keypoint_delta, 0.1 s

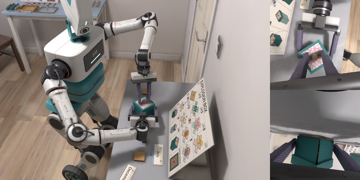R 41 1016 1026, 7 31 95, -100 0 8, 123. L 41 944 1012, 2 96 -27, -98 -4 -20, 40. Base. Camera 1046, -1 65 76, 100 1 0

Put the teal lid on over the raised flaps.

R500500500505500500495500500 L500500500 B500500500
